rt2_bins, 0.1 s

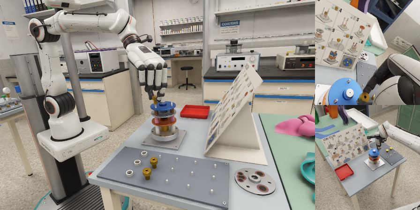R 614 142 188, 0 -1 -100, 99 -13 0, 7, tips 22 46 176, 22 85 178, 10 64 89, -15 60 80, -31 60 73. Base. Camera 1050 -327 373, -64 70 -33, 75 65 -7

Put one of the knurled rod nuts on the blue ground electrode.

0 128 128 126 128 128 128 255 128 128 128 128 128 128 128 128 128 128 128 128 128 128 128 128 128 128
